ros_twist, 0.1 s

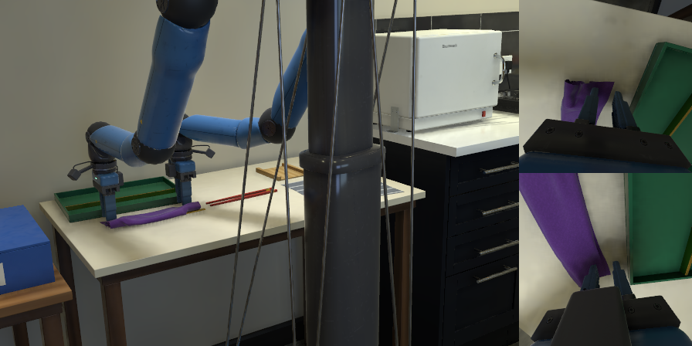R 545 -50 24, 0 0 -100, 98 -21 0, 28. L 588 173 24, 0 0 -100, 98 -20 0, 28. Base. Camera -933 917 568, 73 -63 -26, -66 -75 -4

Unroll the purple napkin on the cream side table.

right_twist: {linear: {x: -0.027, y: 0.003, z: 0.000}, angular: {x: 0.00, y: 0.00, z: 0.00}}
right_gripper: {position: 0.028}
left_twist: {linear: {x: -0.035, y: 0.003, z: -0.003}, angular: {x: 0.00, y: 0.00, z: 0.00}}
left_gripper: {position: 0.028}
cmd_vel: {linear: {x: 0.000, y: 0.000}, angular: {z: 0.00}}
